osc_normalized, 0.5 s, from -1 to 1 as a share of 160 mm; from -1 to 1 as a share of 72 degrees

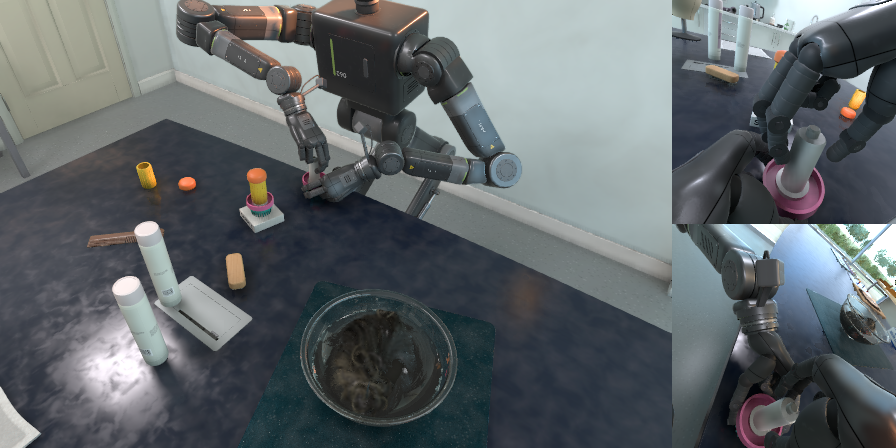R 343 62 92, 0 -2 -100, 24 97 -2, 38, tips 14 20 124, 24 73 125, 7 73 125, -10 40 66, -22 40 59. L 346 65 20, 2 -79 -61, -100 0 -3, 50, tips 16 -12 124, 24 -79 125, 7 -75 124, -10 -43 56, -22 -42 51. Base. Camera 1103 758 765, -59 -48 -65, -64 77 1

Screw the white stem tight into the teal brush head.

[0.000, 0.004, 0.005, 0.004, 0.000, 0.488, 0.20, 0.000, 0.000, 0.000, 0.000, 0.000, 0.000, 0.000, 0.000, 0.000, 0.000, 0.000, 0.000, 0.005, -0.007, 0.004, 0.000, 0.000, 0.000, 0.000, 0.000, 0.000, 0.26, 0.000, 0.000, 0.000, 0.000, 0.000, 0.000, 0.000, 0.000, 0.000, 0.000, 0.000, 0.000, 0.000, 0.000, 0.000, 0.000, 0.000, 0.000]
